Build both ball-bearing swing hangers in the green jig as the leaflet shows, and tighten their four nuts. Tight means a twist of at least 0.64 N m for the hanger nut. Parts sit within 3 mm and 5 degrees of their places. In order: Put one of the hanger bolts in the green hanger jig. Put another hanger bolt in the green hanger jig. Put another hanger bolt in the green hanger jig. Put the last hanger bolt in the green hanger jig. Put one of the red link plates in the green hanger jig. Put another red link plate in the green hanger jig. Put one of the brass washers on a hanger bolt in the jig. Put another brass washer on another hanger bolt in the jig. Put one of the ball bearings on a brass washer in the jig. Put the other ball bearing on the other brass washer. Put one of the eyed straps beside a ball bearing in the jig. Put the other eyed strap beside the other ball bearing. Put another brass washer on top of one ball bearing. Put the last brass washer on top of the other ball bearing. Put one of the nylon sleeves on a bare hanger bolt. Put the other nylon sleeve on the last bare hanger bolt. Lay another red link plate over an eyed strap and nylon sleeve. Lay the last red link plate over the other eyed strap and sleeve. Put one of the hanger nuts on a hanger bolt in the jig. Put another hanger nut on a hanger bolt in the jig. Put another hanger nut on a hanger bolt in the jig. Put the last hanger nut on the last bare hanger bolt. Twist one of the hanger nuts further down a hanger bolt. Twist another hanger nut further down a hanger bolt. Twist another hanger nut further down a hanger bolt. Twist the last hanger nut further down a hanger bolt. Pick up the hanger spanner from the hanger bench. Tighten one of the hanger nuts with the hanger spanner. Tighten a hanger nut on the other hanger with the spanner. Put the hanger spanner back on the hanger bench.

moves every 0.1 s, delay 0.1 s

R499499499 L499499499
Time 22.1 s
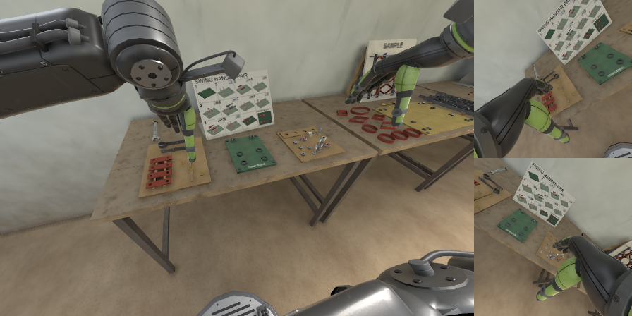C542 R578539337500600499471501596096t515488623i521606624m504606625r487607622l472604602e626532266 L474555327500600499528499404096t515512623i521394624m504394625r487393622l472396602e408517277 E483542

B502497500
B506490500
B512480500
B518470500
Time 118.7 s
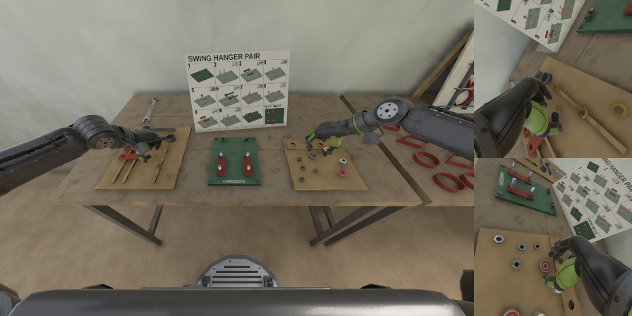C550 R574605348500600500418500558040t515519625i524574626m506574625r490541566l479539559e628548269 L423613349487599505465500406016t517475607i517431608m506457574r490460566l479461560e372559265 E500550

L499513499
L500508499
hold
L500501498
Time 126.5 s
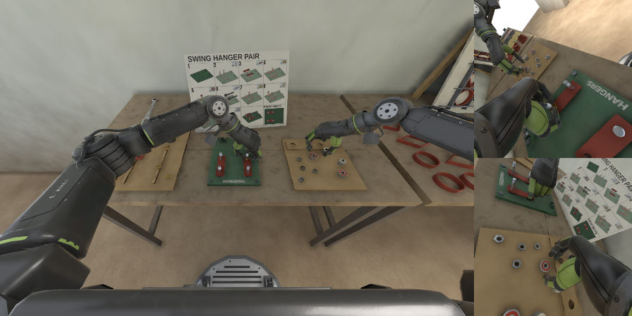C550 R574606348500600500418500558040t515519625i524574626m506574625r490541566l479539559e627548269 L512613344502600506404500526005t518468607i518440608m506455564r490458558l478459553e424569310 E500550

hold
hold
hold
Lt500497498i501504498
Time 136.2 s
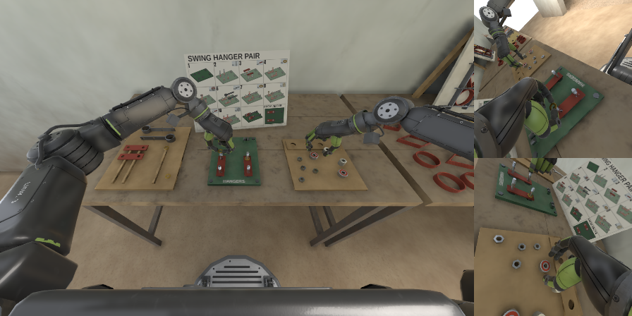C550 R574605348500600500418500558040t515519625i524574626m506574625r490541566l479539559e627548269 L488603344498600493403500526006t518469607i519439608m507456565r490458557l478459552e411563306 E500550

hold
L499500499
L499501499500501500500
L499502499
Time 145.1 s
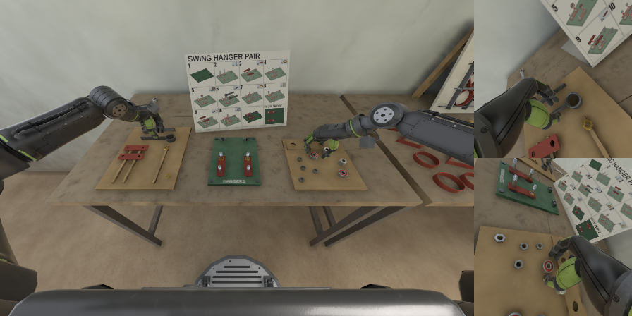C550 R573610348501600500418500558040t515519625i524574626m506574625r490541566l479539559e627550269 L422606373500600500495500400019t515471624i523436625m506436625r490460566l478461560e381557282 E500550

R500506499
R500501499
hold
Rt500507500i500495500m500495500
hold
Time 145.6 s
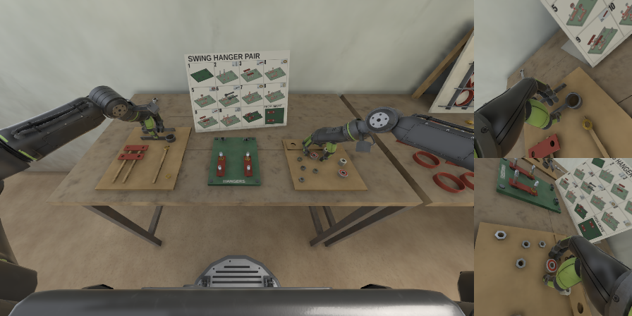C550 R573612348500600500418500558038t515520625i524574626m506574625r490541566l479539559e627550269 L422606373500600500495500400019t515471624i523436625m506436625r490460566l478461560e381557282 E500550

Rt500507500i500495500
Rt500506500i500494500m500495500
Rt500505500i500494500m500495500
Rt500505500i500494500
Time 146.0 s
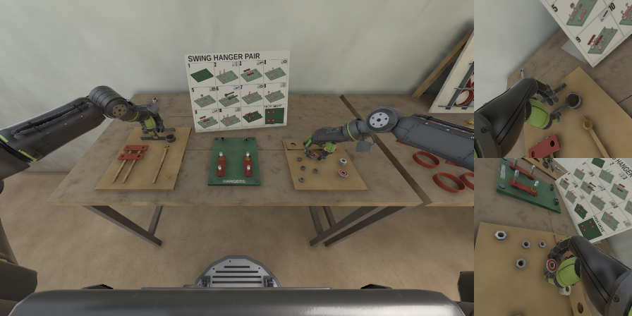C550 R573612348500600500418500558025t515527625i524566626m506568626r490541566l479539559e627550269 L422606373500600500495500400019t515471624i523436625m506436625r490460566l478461560e381557282 E500550

Rt500502500i500499500m500499500
Rt501508498i500497499m500498499r500500499l500500499
Rt501513496i499495498m500495498r500500497l500500497
Rt501516495i499493498m500493497
Rr500500497
Rt501515496i499491498m500492498r500500497l501501498
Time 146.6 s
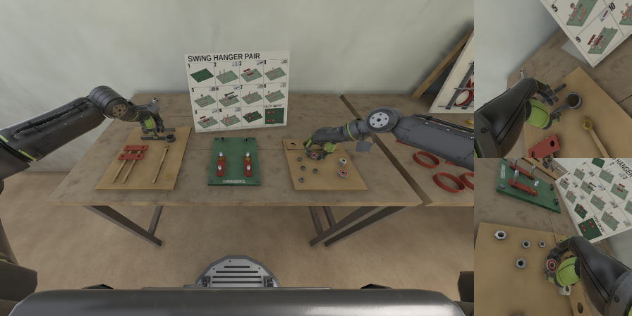C550 R573612348500600500418500558022t515529624i524566626m506568625r490541563l479539557e627550269 L422606373500600500495500400019t515471624i523436625m506436625r490460566l478461560e381557282 E500550

R500498499l501501498
R500497499r500500497l501501498
R500493499m500492497r500500497l500500498
R500488499
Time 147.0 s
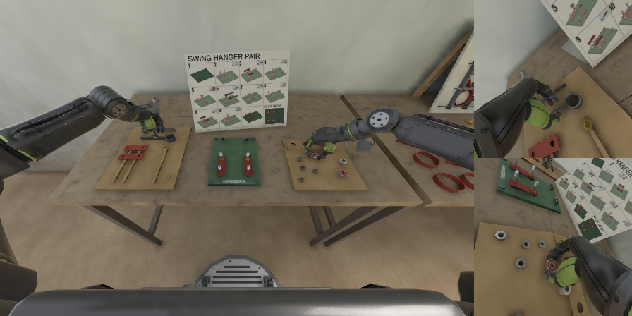C550 R573610347500600500418500558022t515529625i524565626m507567626r490541559l479540554e627550269 L422606373500600500495500400019t515471624i523436625m506436625r490460566l478461560e381557282 E500550

R499489499i498492498r500501497l500500498
R499494499
hold
Rt502516495r499501499l500501499
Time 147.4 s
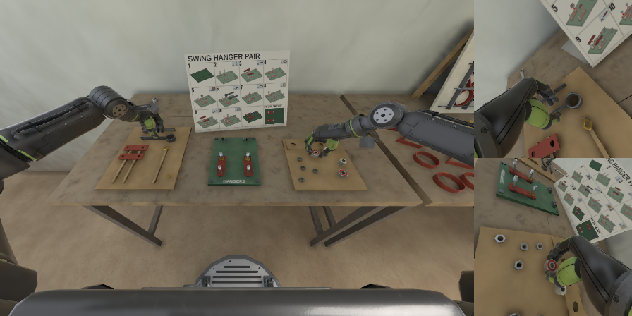C550 R573608347500600500418500558022t515529625i524565626m507567625r490541557l479541552e628549269 L422606373500600500495500400019t515471624i523436625m506436625r490460566l478461560e381557282 E500550

hold
R496492499
R488480498m499492497r500501499l500501499
R475475498
R460481497e491487516
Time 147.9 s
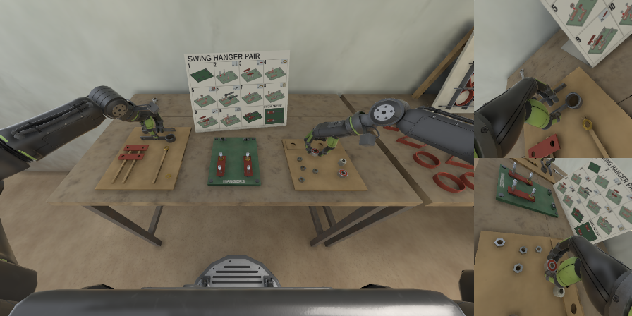C550 R568602347500600500418500558022t515529624i524565626m506567625r490543556l478542551e627547271 L422606373500600500495500400019t515471624i523436625m506436625r490460566l478461560e381557282 E500550

R450487497e486488524
R447489496e483491527
R447490496500500500500e481490527
R447491496e478489528
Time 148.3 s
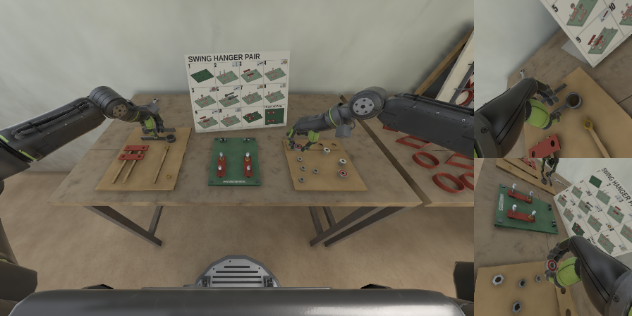C550 R545598346501600500418501558022t515529624i524565626m506567625r490543556l478542551e620543281 L422606373500600500495500400019t515471624i523436625m506436625r490460566l478461560e381557281 E500550

R448493496e475490529
R448493496e472489529
R448495496e468490529
R448497496e465491528
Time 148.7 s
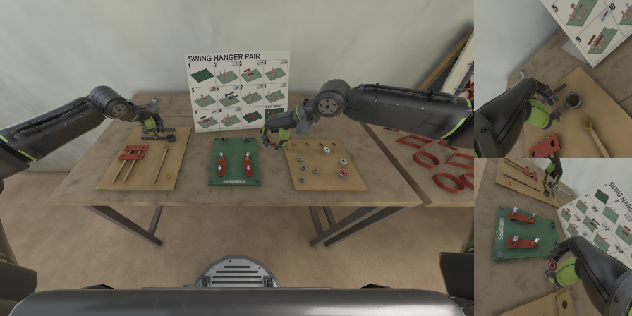C550 R522595345501600499418501558022t515529624i524565626m506567625r490543556l478542551e608538294 L422606373500600500495500400019t515471624i523436625m506436625r490460566l478461560e381557281 E500550

R448497496e464492526
R448497496e460493525
R449499496e457495523
R450500496e457497520
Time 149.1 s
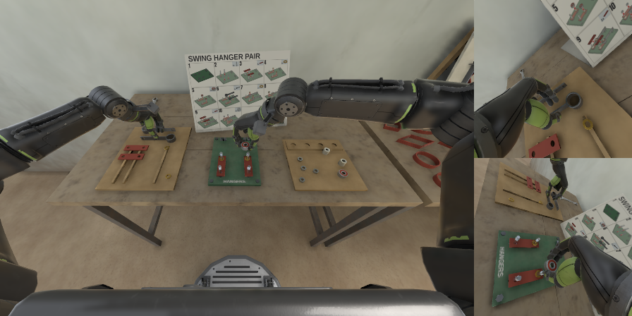C550 R502595343501600499418502557022t515529624i524565626m506567625r490543556l478542551e590534305 L422606373500600500495500400019t515471624i523436625m506436625r490460566l478461560e382557281 E500550

R460504497e464500515
R477510497
R490510498500500501500
R498504499
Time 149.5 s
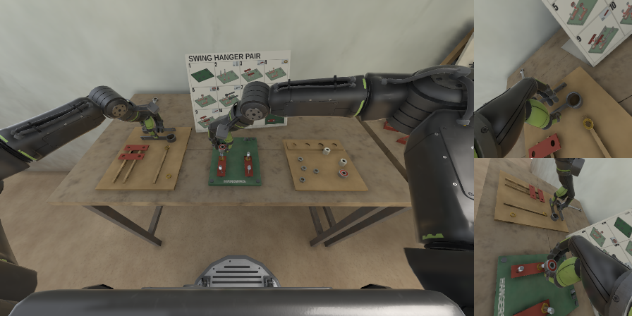C550 R487598342501600499418501557022t515529624i524565626m506567625r490543556l478542551e580535310 L423606372501600500495500400019t515471624i523436625m506436625r490460566l478461560e382557281 E500550

hold
hold
hold
R501499499t501515496
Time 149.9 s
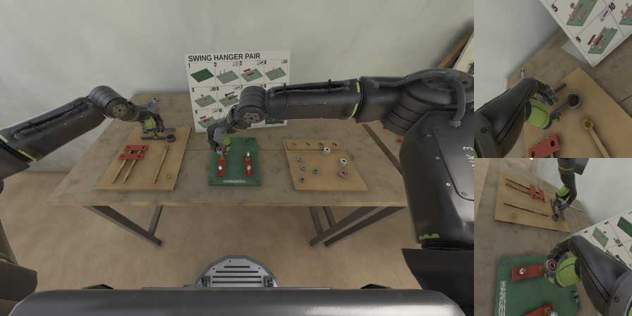C550 R487599342501600499418501557022t515529624i524565626m506567625r490543556l478542551e580535310 L423606373500600500495500400019t515471624i523436625m506436625r490460566l478461560e382557281 E500550

hold
R502499499
hold
hold
hold
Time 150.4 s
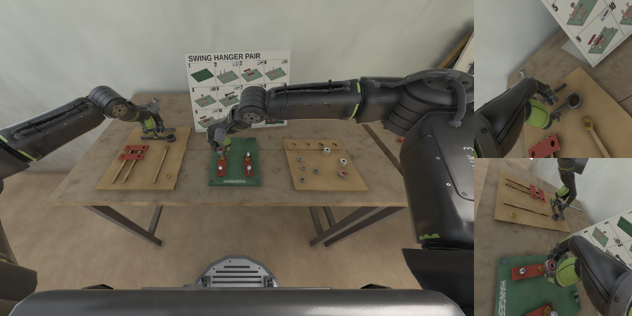C550 R487599342501600499418501558022t515529624i524565626m506567625r490543556l478542551e580536310 L423606373501600500495500400019t515471624i523436625m506436625r490460566l478461560e382557281 E500550

R501500498
R501501499
R501502499
R501502500
R501502500
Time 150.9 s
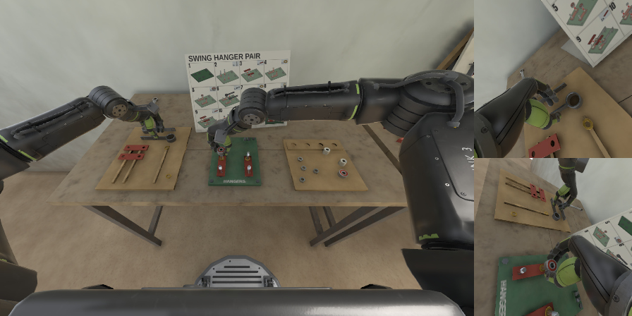C550 R487600342501600499418501558022t515529624i524565626m506567625r490543556l478542551e580536310 L423606373501600500495500400019t515471624i523436625m506436625r490460566l478461560e382557281 E500550

R501501500500500500500
R500501499
R501502499
R501501499
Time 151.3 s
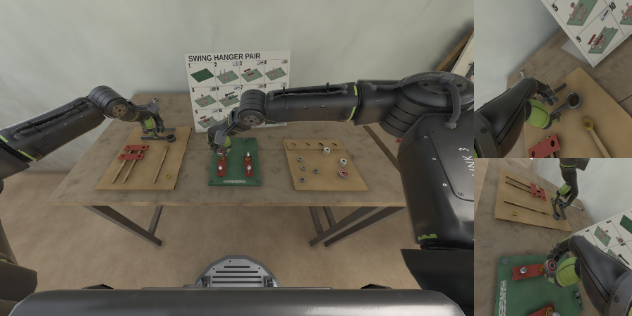C550 R487601342501600499418501557022t515529624i524565626m506567625r490543556l478542551e580537310 L423606373501600500495500400019t515471624i523436625m506436625r490460566l478461560e382557281 E500550

hold
hold
R501504499
R501509499
R501512499
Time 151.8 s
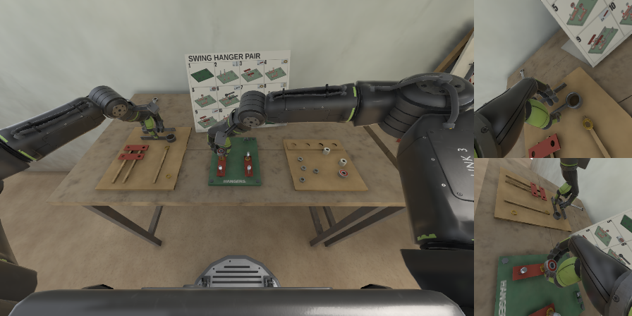C550 R487603342501600499418501558022t515529624i524565626m506567625r490543556l478542551e580538310 L423606373501600500495500400019t515471624i523436625m506436625r490460566l478461560e382557281 E500550

R501511499
R501509499
R501506499
R501503499
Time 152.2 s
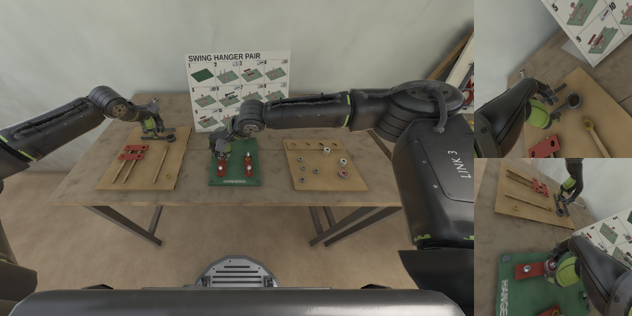C550 R487608342501600499418501557022t515529624i524565626m506567625r490543556l478542551e579541311 L423606373501600500495500400019t515471624i523436625m506436625r490460566l478461560e382557281 E500550

hold
hold
Rt501511497i499494498m500494498
Rt500504499i500498499m500498499
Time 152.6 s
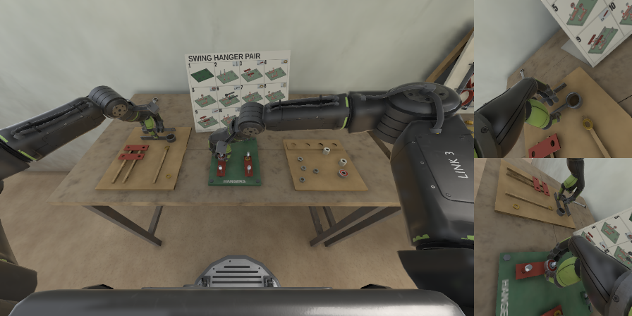C550 R487608342501600499418501558022t515529624i524565626m506567625r490543556l478542551e579541311 L423606373501600500495500400019t515471624i523436625m506436625r490460566l478461560e382557281 E500550

Rt500499500i500501500m500501500
Rt500497500i500503500m500503500
Rt500495500i500505500m500505500
Rt500492500i500509500m500508500r500500503l501498502
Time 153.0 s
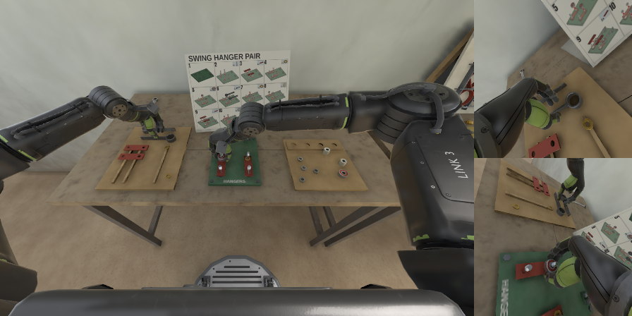C550 R487608342501600499418501558030t515524625i524569626m506571625r490543556l478542551e579541311 L423606373501600500495500400019t515471624i523436625m506436625r490460566l478461560e382557281 E500550

Rt500495500i500506500m500504500r500499504l500499503
Ri500503500m500501500r500498507l500499504
R501497499r500499504l500499503
R501486499i500499500r500501504l501497504
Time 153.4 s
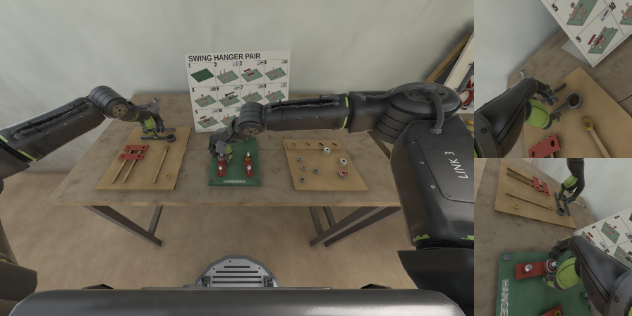C550 R487607342501600499418501558038t515520625i524574626m506573625r490541562l478540555e579541311 L423606373501600500495500400019t515471624i523436625m506436625r490460566l478461560e382557281 E500550

R502474498t500499500i500501500m500501500r500500502l501498503e501484497
R507470498r500500502l501499504
R516474497500499500500l500500502
R532483494500497500500r500499501
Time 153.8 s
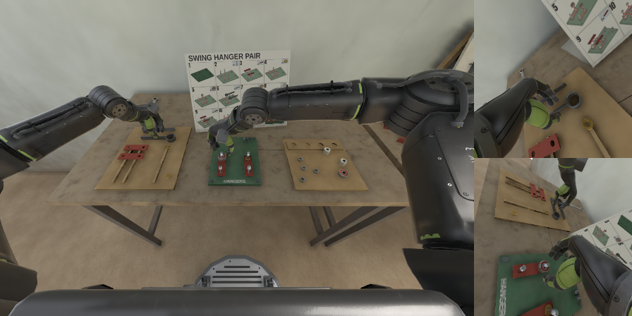C550 R490597342501600499418501557040t515520625i524575626m506574625r490541564l479539559e583535308 L423605373501600500495500400019t515471624i523436625m506436625r490460566l478461560e382556281 E500550

R547491493500495500500r500499501
R552495492500495500500e545503477
R552497492500495500500r500500501e543504474
R552498492500495500500r500500501e540507472
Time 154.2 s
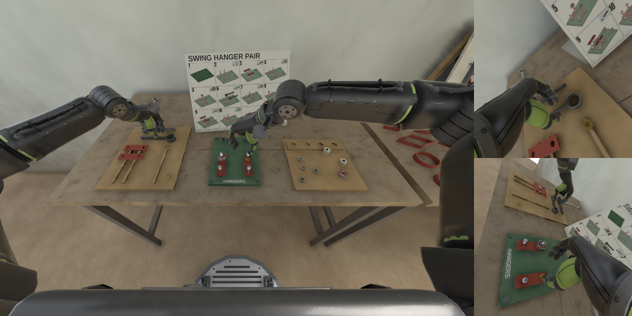C550 R511594339500600500414500551040t515520625i524575626m506575625r490540565l479538559e602536298 L423606373501600500495500400019t515471624i523436625m506436625r490460566l478461560e381557281 E500550

R553499491499495500500e539511469
R553500491499495500500e536511467
R553501492500495499500
R553501492500495499500
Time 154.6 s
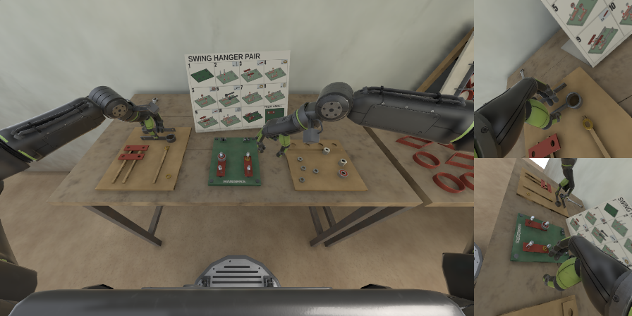C550 R534595336500600500411500545040t515520625i524575626m506575625r490540566l479538559e618541284 L422606373501600500495500400019t515471624i523436625m506436625r490460566l478461560e381557281 E500550

R552502492500495500500
R551503492500495500500
R552504492500495500500
R552505493500495499500
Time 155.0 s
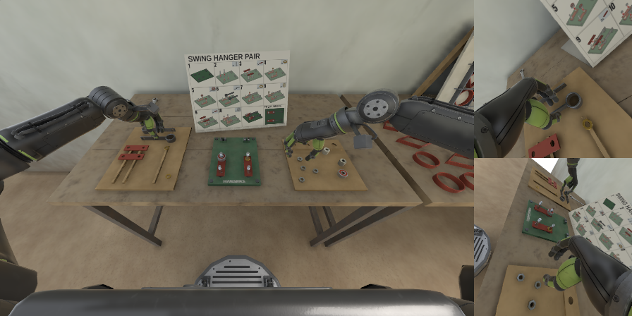C550 R556596333500600500408500538040t515520625i524575626m506575625r490540566l479538559e628546268 L422606373500600500495500400019t515471624i523436625m506436625r490460566l478461560e381557282 E500550

R551506493500495499500
R551506492500495500500
R551507492500495500500
R549508493500495499500
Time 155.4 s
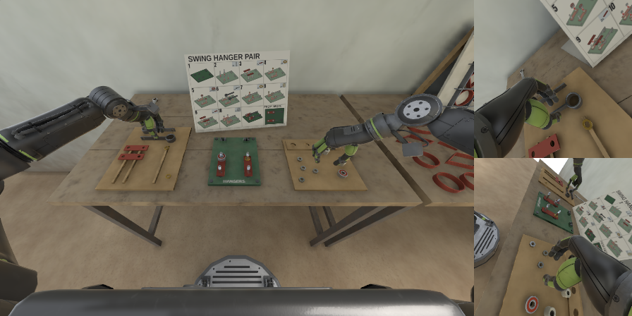C550 R582600330500600501405499530040t515520625i524575626m506575625r490540566l479538559e632550256 L422606373500600500495500400019t515471624i523436625m506436625r490460566l478461560e381557282 E500550

R544508493500496499500
R531512495499497500500
R516514497
R506509498500499499500
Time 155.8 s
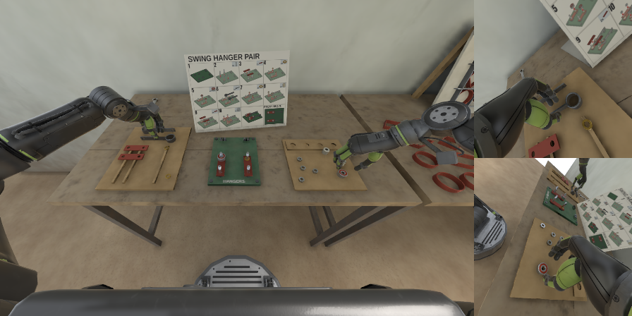C550 R593605328499600500404499527040t515520625i524575626m506575625r490540566l479538559e633551252 L422606373500600500495500400019t515471624i523436625m506436625r490460566l478461560e381557282 E500550

R502502499
hold
R499499499
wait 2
R498499500
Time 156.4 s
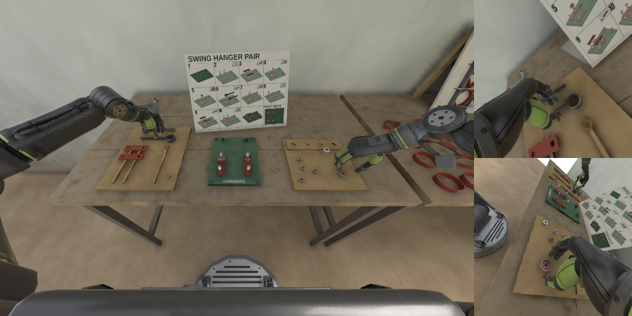C550 R593606328500600501404500526040t515520625i524575626m506575625r490540566l479538559e633551252 L422606373500600500495500400019t515471624i523436625m506436625r490460566l478461560e381557282 E500550

hold
hold
hold
R497505498
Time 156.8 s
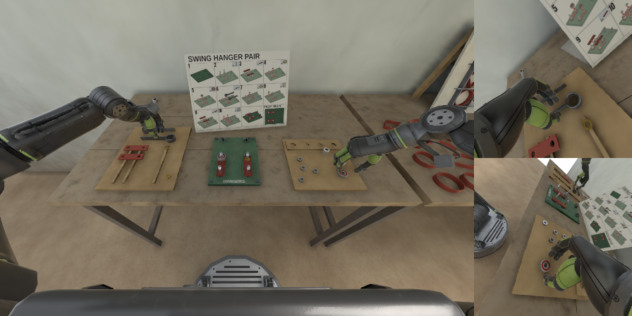C550 R593606328500600501404500526040t515520625i524575626m506575625r490540566l479538559e633551252 L422606373500600500495500400019t515471624i523436625m506436625r490460566l478461560e381557282 E500550

R495512497
R497514497
R499512498e500498502 Le500500501
hold
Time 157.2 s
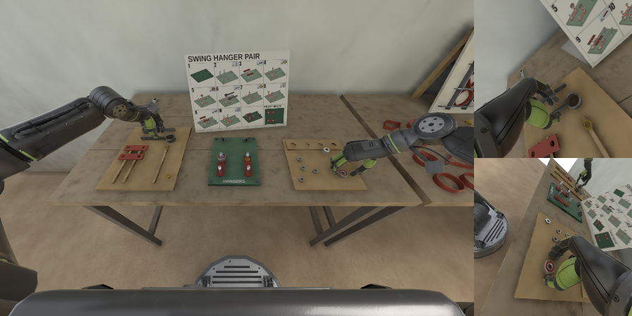C550 R592612327500600500403500526040t515520625i524575626m506575625r490540566l479538559e633551252 L422606373500600500495500400019t515471624i523436625m506436625r490460566l478461560e381557282 E500550

R499500500
hold
R500499499t500506500i500494500m500495500
hold
Ri500494500m500495500
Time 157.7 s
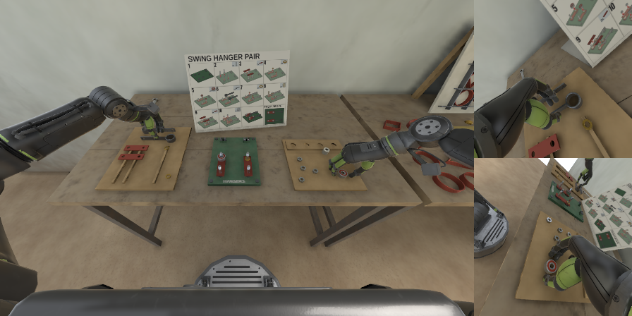C550 R592612328500600501404500526032t515523625i524570626m506571625r490540566l479538559e633551252 L422606373500600500495500400019t515471624i523436625m506436625r490460566l478461560e381557282 E500550

Rt500505500i500494500m501495500
Rt500505500i500494500m501495500
Rt500505500i500494500m500495500
Rt500501500i500498500m500499500
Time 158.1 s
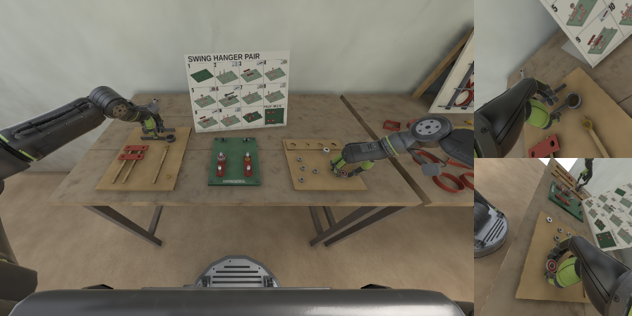C550 R592612328500600501404500526025t515527625i524565626m507567626r490540566l479538559e633551252 L422606373500600500495500400019t515471624i523436625m506436625r490460566l478461560e381557282 E500550

Rt501507498i499496499m500497499r500500499l500501500
Rt501513497i499494498m500495498r500500497l501501498
Rt502516495i499493497m499493497
Rr500500497l501501497
Rt502516495i499492497m500492497r500500497
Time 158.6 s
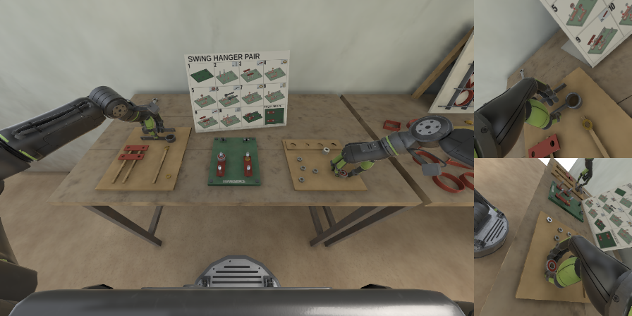C550 R592612327500600501404500526022t515528624i524564625m506566625r490540563l479540557e633551252 L422606373500600500495500400019t515471624i523436625m506436625r490460566l478461560e381557282 E500550

R499498499t501515496i499491498r500500497l500500498
R499497499r500500497l500500498
R500493499
R500488499r500500497l500501498
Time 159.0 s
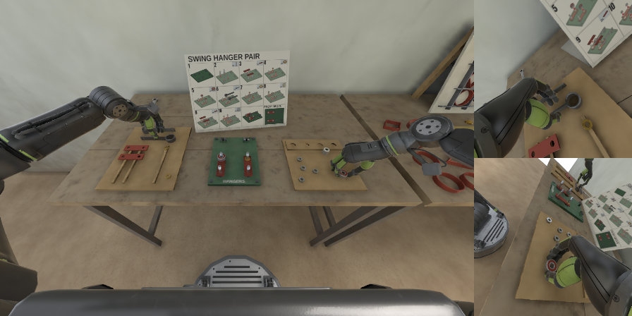C550 R592611327500600501404500526022t515528624i525564626m507566625r490540560l479540554e633551252 L422606373500600500495500400019t515471624i523436625m506436625r490460566l478461560e381557282 E500550

R499489499
R499494499
Rr500501498l500501498
hold
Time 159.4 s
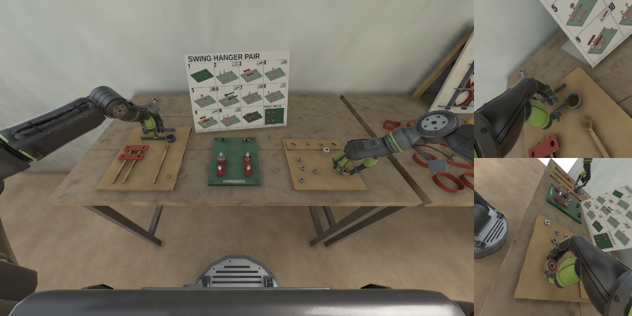C550 R592608327500600501404500526022t515528624i525564626m507566625r490541557l478541552e633551252 L422606373500600500495500400019t515471624i523436625m506436625r490460566l478461560e381557282 E500550

hold
R493486501r499501499
R483475503
R468477505
R456485507
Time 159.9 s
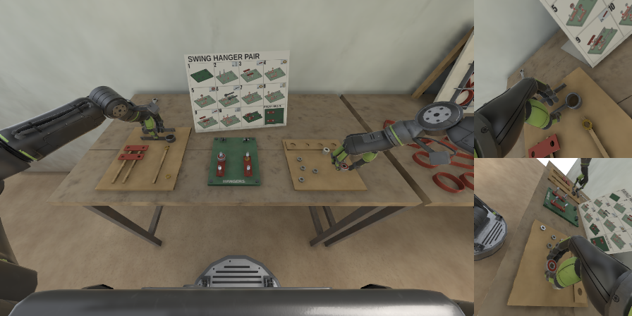C550 R584601329500600501404500526022t515528624i525564626m507566625r490542556l478542551e632549255 L422606373500600500495500400019t515471624i523436625m506436625r490460566l478461560e381557282 E500550

R450489509
R450489509e490493528
R451490508500500500500e488491530
R450492508e485490532
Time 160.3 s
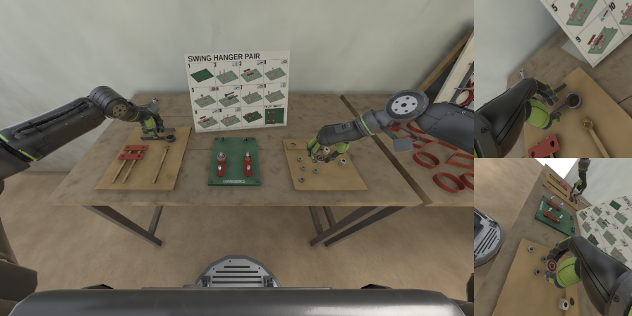C550 R563597333501600500403501526022t515528624i525564626m507566625r490542556l478542551e628546267 L422606373500600500495500400019t515471624i523436625m506436625r490460566l478461560e381557282 E500550

R450493508
R450494508
R450495509
R450497509e474492534
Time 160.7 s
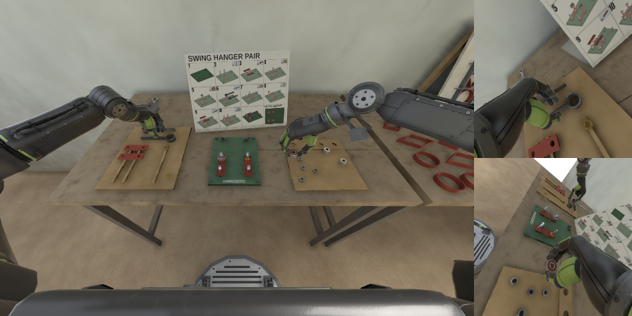C550 R541595337501600500403501526022t515528624i525564626m507566625r490542556l478542551e620543282 L422605373500600500495500400019t515471624i523436625m506436625r490460566l478461560e381556282 E500550

R450497509e471490533
R450498508e468492532
R452500508e467493529
R456501507
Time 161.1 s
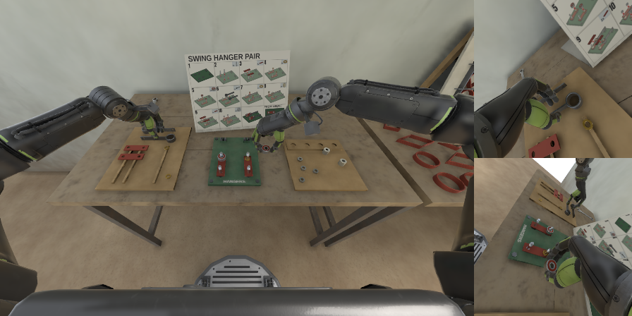C550 R519595341501600499403501526022t515528624i525564626m507566625r490542556l478542551e606539296 L422606373500600500495500400019t515471624i523436625m506436625r490460566l478461560e381557281 E500550

R470506505
R485511502t503516496i498492498r500501499
R496508500
hold
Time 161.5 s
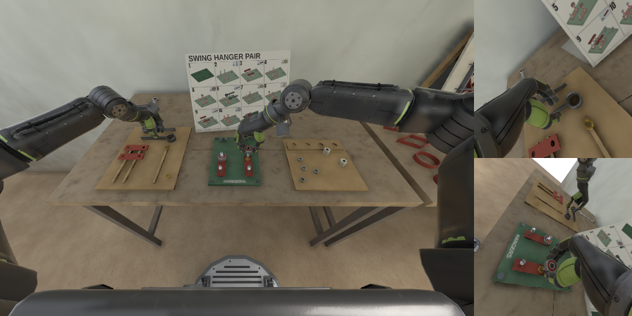C550 R510598342501600500403501526022t516528624i524564626m507566625r490542556l478542551e599540301 L423606372501600500495500400019t515471624i523436625m506436625r490460566l478461560e382557281 E500550

R501499499
hold
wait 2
R502499499
hold
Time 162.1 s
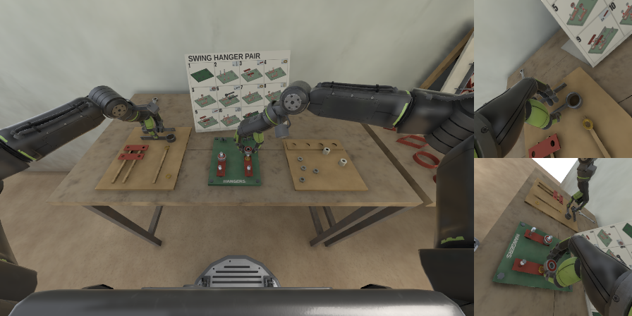C550 R510598343501600500403501526022t516528624i524564626m507566625r490542556l478542551e599540301 L422606373501600500495500400019t515471624i523436625m506436625r490460566l478461560e382557281 E500550

Rt501515496i498491497r500501500
hold
hold
R501500499
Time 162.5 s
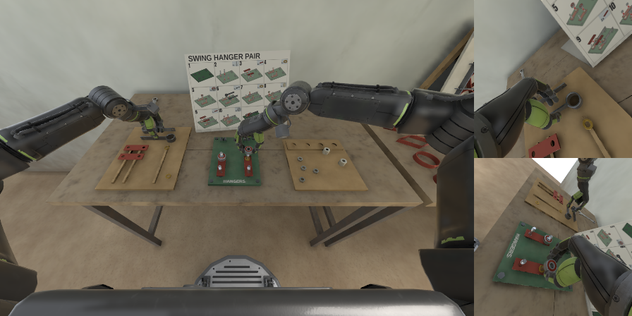C550 R510599343501600500403501526022t516528625i524564626m507566625r490543556l478542551e599540301 L422606373500600500495500400019t515471624i523436625m506436625r490460566l478461560e381557281 E500550

R502501499
R501502499499500500500
R501502500
R500502500500500500500
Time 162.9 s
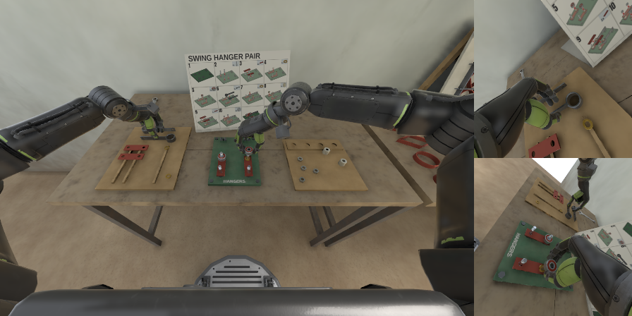C550 R511600343501600499403501526022t516528625i524564626m507566625r490543556l478542551e599541301 L422606373500600500495500400019t515471624i523436625m506436625r490460566l478461560e381557281 E500550

R500502500
R500502499
R501501499t500515496
R501500498
